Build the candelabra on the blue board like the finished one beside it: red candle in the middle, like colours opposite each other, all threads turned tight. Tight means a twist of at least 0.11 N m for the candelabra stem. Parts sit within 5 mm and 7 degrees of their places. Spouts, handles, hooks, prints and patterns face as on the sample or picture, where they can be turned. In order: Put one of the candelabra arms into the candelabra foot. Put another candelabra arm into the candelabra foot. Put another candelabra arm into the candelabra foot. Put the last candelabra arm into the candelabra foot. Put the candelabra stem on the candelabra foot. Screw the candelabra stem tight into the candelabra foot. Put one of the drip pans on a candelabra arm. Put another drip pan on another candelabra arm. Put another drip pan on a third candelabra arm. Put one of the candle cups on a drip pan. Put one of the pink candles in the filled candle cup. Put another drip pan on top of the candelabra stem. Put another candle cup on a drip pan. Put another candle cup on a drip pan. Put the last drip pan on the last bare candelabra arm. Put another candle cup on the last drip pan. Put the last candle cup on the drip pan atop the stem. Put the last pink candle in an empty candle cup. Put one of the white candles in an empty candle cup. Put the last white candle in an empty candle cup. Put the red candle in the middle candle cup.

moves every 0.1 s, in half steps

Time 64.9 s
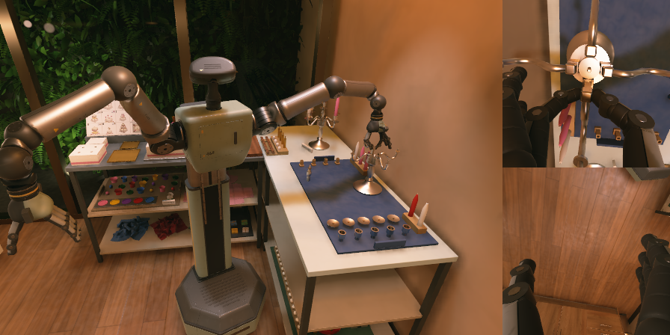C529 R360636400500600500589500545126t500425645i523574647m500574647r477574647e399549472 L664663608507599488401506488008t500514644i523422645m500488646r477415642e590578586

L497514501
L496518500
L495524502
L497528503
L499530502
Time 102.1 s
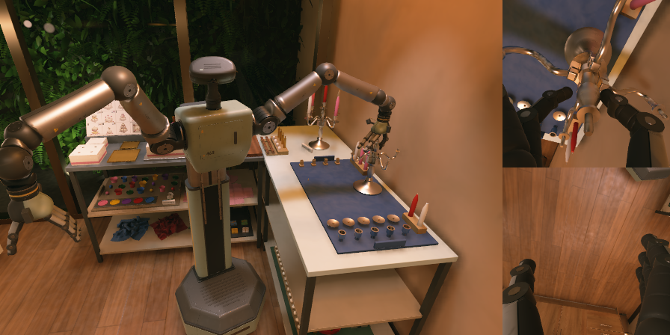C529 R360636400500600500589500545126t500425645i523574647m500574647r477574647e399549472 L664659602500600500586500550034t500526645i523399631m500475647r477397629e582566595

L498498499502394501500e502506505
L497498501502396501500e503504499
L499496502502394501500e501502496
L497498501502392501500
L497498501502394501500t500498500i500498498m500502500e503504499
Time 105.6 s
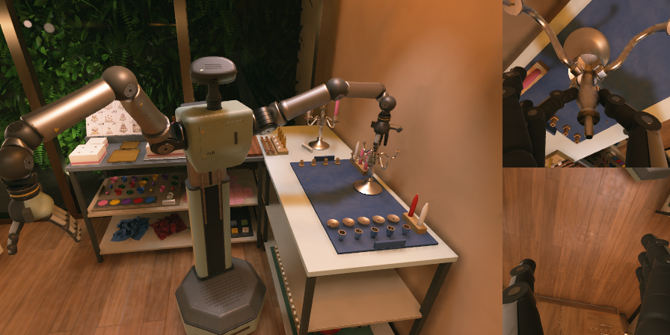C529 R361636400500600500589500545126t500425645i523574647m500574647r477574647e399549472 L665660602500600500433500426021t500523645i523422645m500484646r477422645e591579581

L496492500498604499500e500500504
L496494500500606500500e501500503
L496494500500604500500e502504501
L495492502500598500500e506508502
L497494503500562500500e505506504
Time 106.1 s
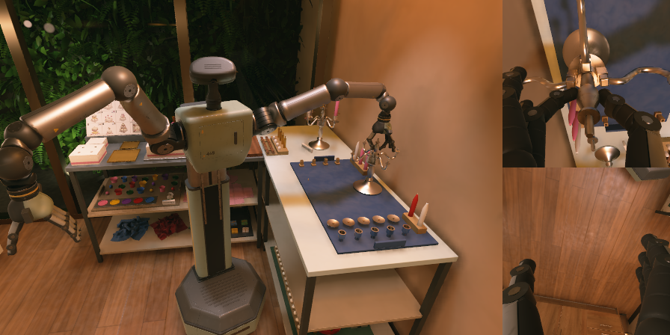C529 R360636400500600500589500545126t500425645i523574647m500574647r477574647e399549472 L665660601500600500401500514022t500523645i523422645m500483646r477422645e591580580

L497494503500520500500
hold
hold
L497496507500518500500
L497494507500534500500
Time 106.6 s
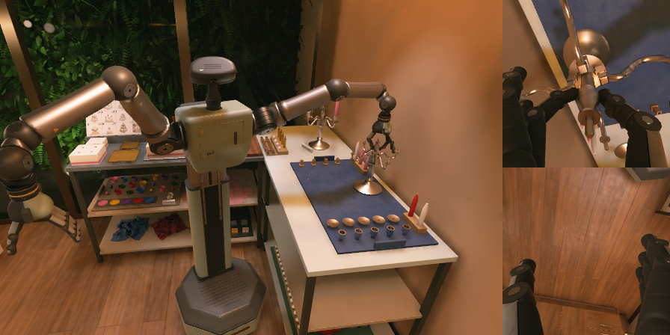C529 R360636400500600500589500545126t500425645i523574647m500574647r477574647e399549472 L665660601500600500404500528021t500523645i523422645m500484646r477422645e592580580

L497496507500526500500
hold
hold
L497496503502502501500t500489496m500516493
Lt500496499m500506498
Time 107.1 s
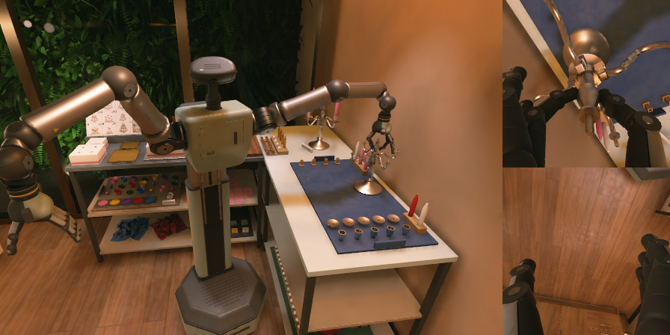C529 R360636400500600500589500545126t500425645i523574647m500574647r477574647e399549472 L665660601500600500408500540021t500523645i523422645m500484646r477422645e592581581

L496496505500502500500t500501500m500499500
L496494505
L497482503t500501500e493486506
L497466501t500501500m500500499e488476510
L496452500t500503500m500498500e487474517
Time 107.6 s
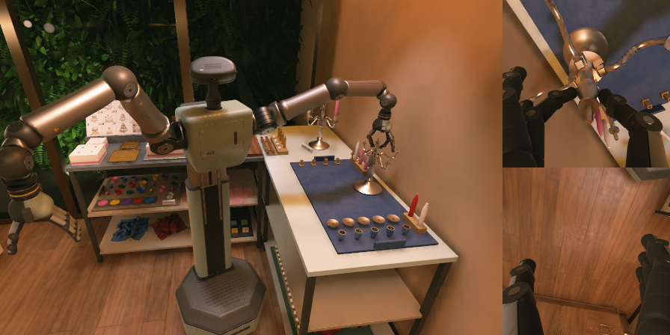C529 R361636400500600500589500545126t500425645i523574647m500574647r477574647e399549472 L665656602500600500409500540025t500524645i523422645m500482646r477422645e591578582

L496444500t500506500i500492496m500492500r500492496
L498442499t500505500i500486492r500486493
L496444499t500499500i500486492m500497500r500486492
L488454487500498500500t500501500i500487491m500497500r500487491
L478466473500494500500t500505500i500488491m500494500r500488491
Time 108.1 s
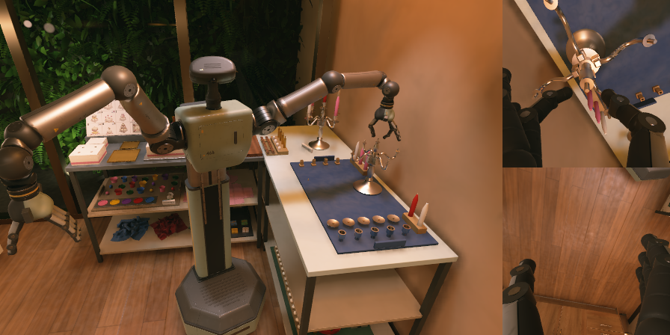C529 R360636400500600500589500545126t500425645i523574647m500574647r477574647e399549472 L664642601500600500408500540035t500528645i523407637m500475646r477408637e587572587

L466486453500484500500t500509500m500491500e474458433
L457506437500474500500t500511500i500494495m500489500r500494496e469456405
L453520431500468500500t500511500m500489500r500497498e469468399
L454528434501466498500t500507500e470480403
L455532436501466498500m500496500e471490412
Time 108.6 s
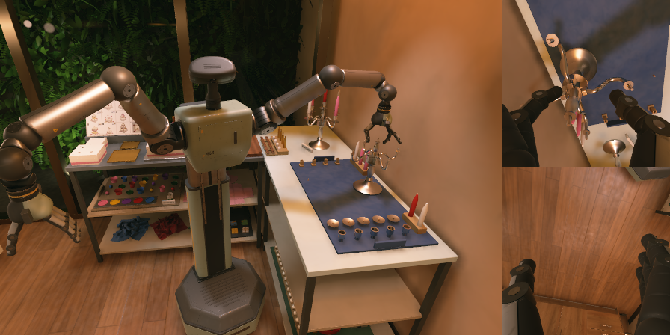C529 R360637400500600500589500545126t500425645i523574647m500574647r477574647e399549472 L654645584500600501401500517062t500540645i523398629m500461646r477398629e579563564

L457534439500464500500e473500417
L458538440498464499500
L459542438498464499500
L460540440500464500500
L460542440500466500500
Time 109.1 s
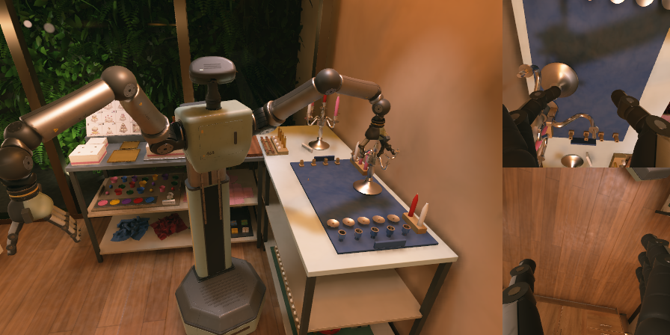C529 R360636400500600500589500545126t500425645i523574647m500574647r477574647e399549472 L642656567501600500402501482064t500541645i523397629m500460646r477398629e571563544

L460544440500466500500
L462546443501464498500
L462548443501464498500e471506457
L462548443500466500500
L463548446500466500500
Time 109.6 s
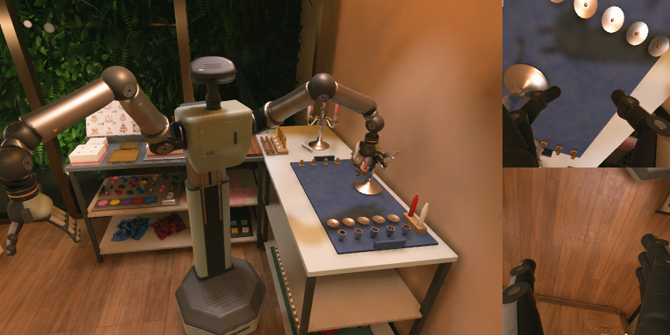C529 R360636400500600500589500545126t500425645i523574647m500574647r477574647e399549472 L631670550501600501413501451064t500541645i523397629m500460646r477398629e563565531

L465552446500464500500
L466554447500464500500
L468554448501466498500
L466558449501466498500e486518474
L467560451500464500500
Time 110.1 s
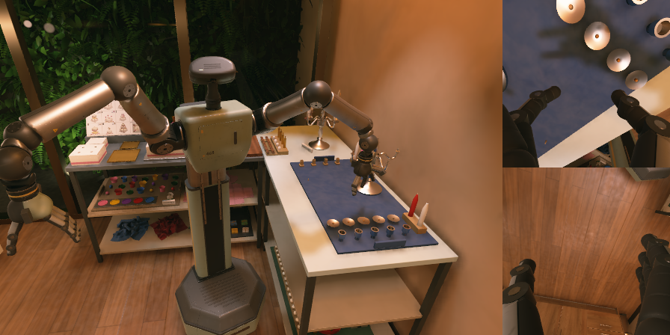C529 R360637400500600500589500545126t500425645i523574647m500574647r477574647e399549472 L622685535501600502434502425064t500541645i523397629m500460646r477398629e558570522

L470560455500464500500
L471566457501466498500
L478568462499470497500
L481570470498474499500e500556466
L489554483500486500500e496560464
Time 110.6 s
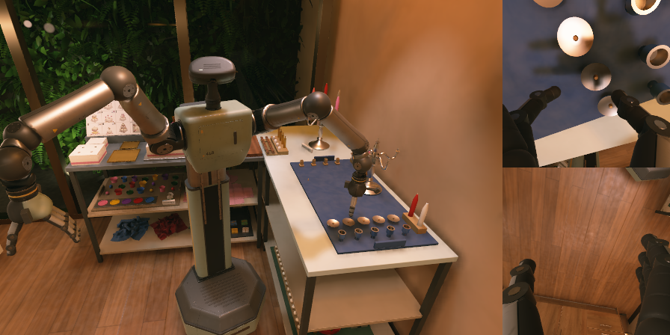C529 R360637400500600500589500545126t500425645i523574647m500574647r477574647e399549472 L614704523501600502460503408064t500542645i523397629m500460646r477398629e558580515

L494540493500494500500
L496520499
L499504502
hold
hold
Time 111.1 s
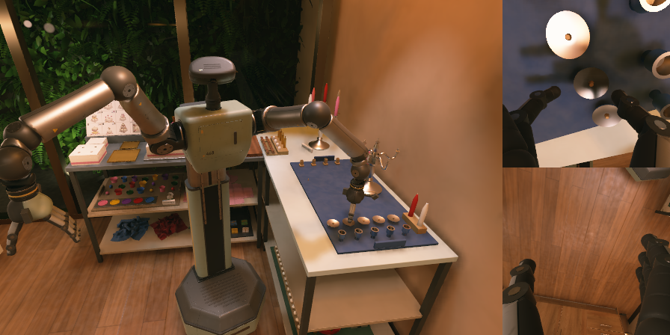C529 R360636400500600500589500545126t500425645i523574647m500574647r477574647e399549472 L613709522501600503463503407064t500542645i523397629m500460646r477398629e558585512

hold
hold
hold
L503498503
hold
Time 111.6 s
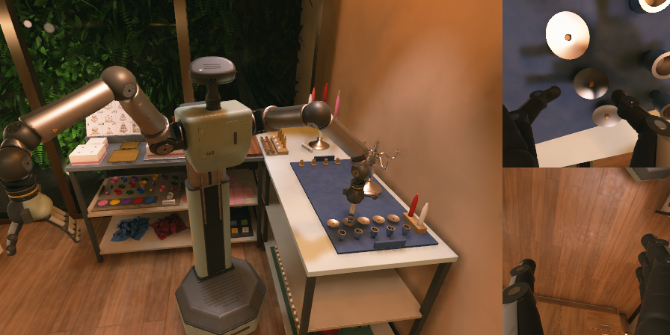C529 R360637400500600500589500545126t500425645i523574647m500574647r477574647e399549472 L614709522501600502463503407064t500542645i523397629m500460646r477398629e558585512

L501500503
hold
hold
L493514497e492520486
L488530493t500498500m500502500e486542474
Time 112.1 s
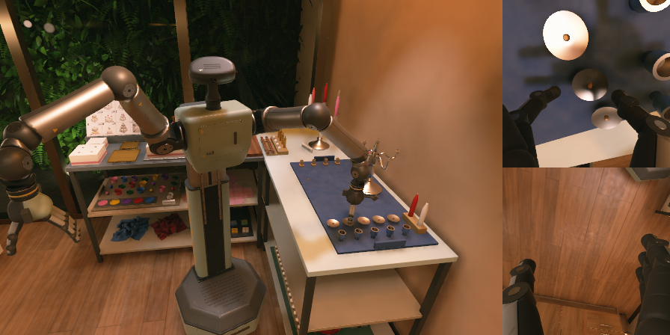C529 R360637400500600500589500545126t500425645i523574647m500574647r477574647e399549472 L613712522501600502463502407064t500541645i523397629m500460646r477398629e558587511

L491540497t500495500m500505500
L498540499501500498500e497542484
L501524503t500495500m500505500e499530491
L499506504t500495500m500505500
L499498504t500495500m500505500
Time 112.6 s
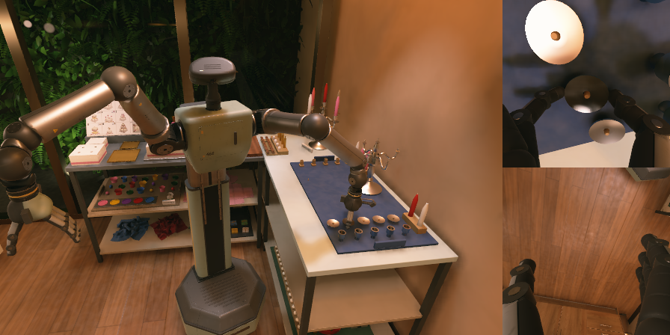C529 R360637400500600500589500545126t500425645i523574647m500574647r477574647e399549472 L612719521501600503463503407052t500536645i523397629m500466647r477398629e556596508

Lt500498500m500502500
Lt500497499i500504504m500504499r500502502
Li500506505r500504503
Lt500496499i500506505m500506499r500505504
Lr500504503
Li500505503r500506504
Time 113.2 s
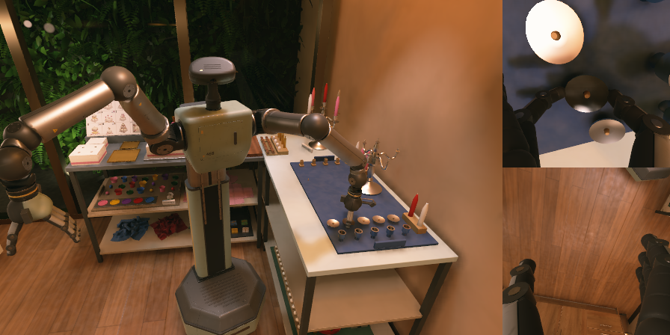C529 R360637400500600500589500545126t500425645i523574647m500574647r477574647e399549472 L612719521501600503463503407051t500535645i523404634m500467646r477403634e556596508

Li500505503r500506504
L499496502
L499484502i500502502r500503502
L501468503
L504450506500496500500
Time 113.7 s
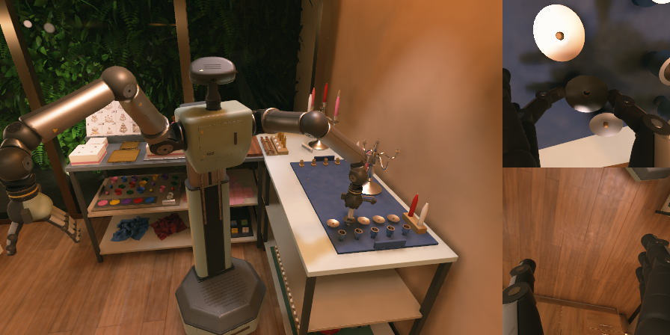C529 R360637400500600500589500545126t500425645i523574647m500574647r477574647e399549472 L612714521501600503463503407051t500535645i523408638m500467646r477409637e555593508

L510438512499488502500
L520432520499478502500
L528430528500470500500
L534434534500466500500e519452535
L539436538500462500500
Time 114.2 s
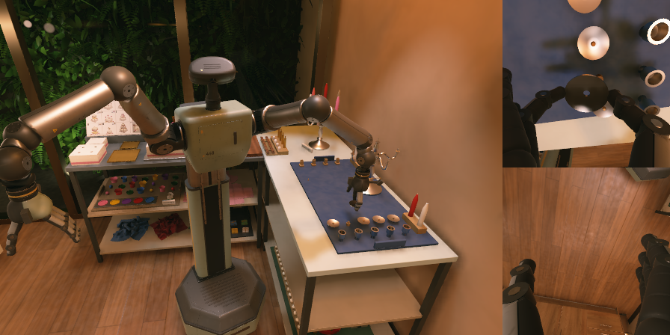C529 R360636400500600500589500545126t500425645i523574647m500574647r477574647e399549472 L620695528501600503488503401051t500535645i523409638m500467646r477409638e557581514

L541440539500464500500
L542442541499464502500
L544446542499464502500
L546448543500466500500
L546448543500466500500
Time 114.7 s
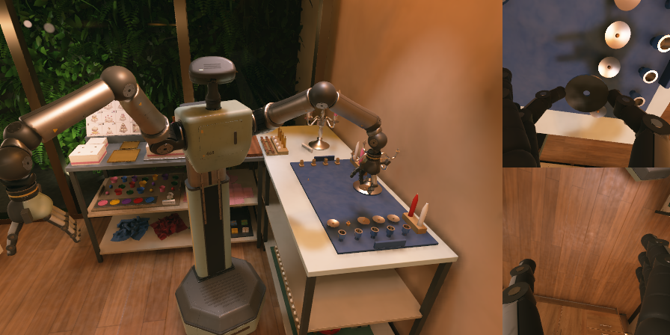C529 R360636400500600500589500545126t500425645i523574647m500574647r477574647e399549472 L632680538499600503522503403051t500535645i523409638m500467646r477409638e565571526

L547450545500464500500
L547452545500464500500
L547452545500466500500e528480562
L549454546500464500500e529482566
L551456547500464500500
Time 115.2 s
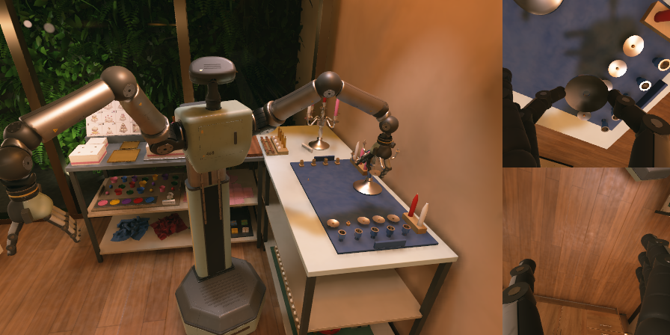C529 R360636400500600500589500545126t500425645i523574647m500574647r477574647e399549472 L646666550498600502554503416051t500535645i523409638m500467646r477409638e573565543

L552456549500464500500
L550458549500466500500
L551462547501468498500
L549466546503472499500
L540478536500482500500
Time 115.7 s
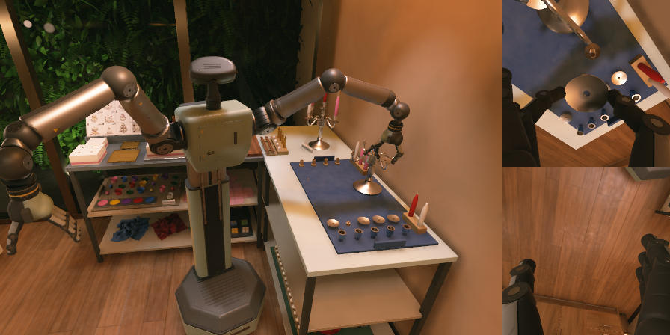C529 R360636400500600500589500545126t500425645i523574647m500574647r477574647e399549472 L660656563498600502576503435051t500535645i523409638m500467646r477409638e581566561

L528488528500492500500
L515494516
hold
hold
hold
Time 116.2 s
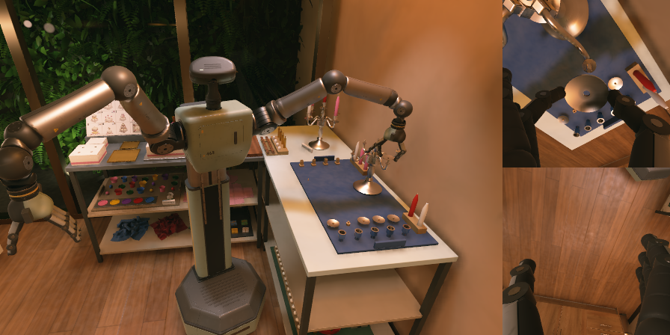C529 R360636400500600500589500545126t500425645i523574647m500574647r477574647e399549472 L664655566497600502578503437051t500535645i523409638m500467646r477409638e584568566

hold
hold
hold
L496498500
hold
hold
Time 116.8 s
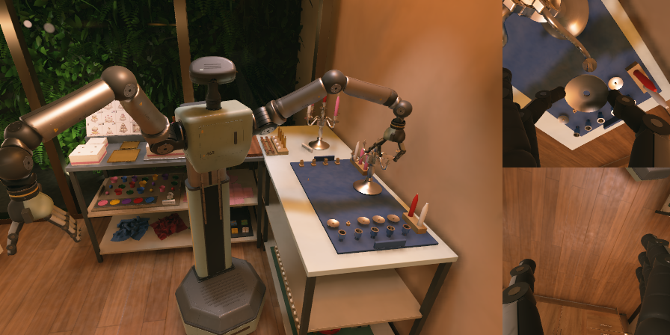C529 R360636400500600500589500545126t500425645i523574647m500574647r477574647e399549472 L663655566498600502578503437051t500535645i523409638m500467646r477409638e583568566

L497498501500498500500
hold
L504498508
L511498517
L516500521501500503500
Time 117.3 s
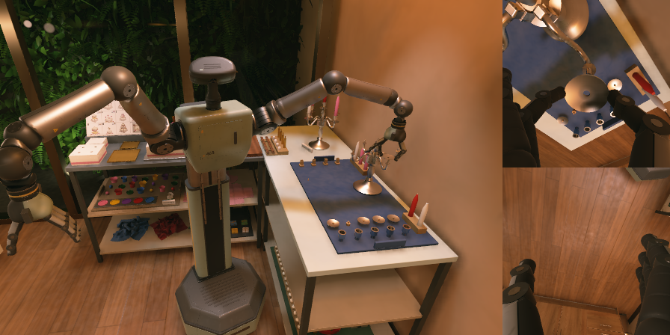C529 R360636400500600500589500545126t500425645i523574647m500574647r477574647e399549472 L665655568497600502578504438051t500535645i523409638m500467646r477409638e584569567

L515502518
L511504515
L505506508502500501500
L500508504
L499508504
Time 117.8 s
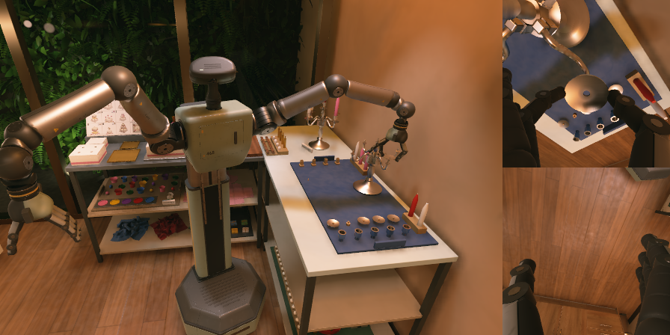C529 R360636400500600500589500545126t500425645i523574647m500574647r477574647e399549472 L668658570496600504578506438051t500535645i523409638m500467646r477409638e588573571

L497510503
L497510503
L497512501
L497516501
L497518501
